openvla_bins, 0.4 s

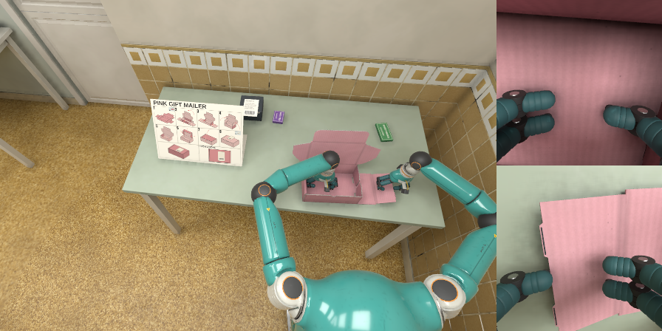R 617 101 1244, -9 50 86, -99 -11 -5, 42, tips 0 -32 131, 12 27 131, -12 28 131. L 328 98 1290, 4 52 86, -100 -2 6, 41, tips 0 29 130, 12 -28 131, -12 -29 131. Base. Camera 1174, -3 -51 -86

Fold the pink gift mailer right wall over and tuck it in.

107 115 109 128 128 128 53 128 130 127 128 128 128 128 128 128 128 128 128 128 128 128 108 128 128 128 128 128 128 128 128 128 128 128 128
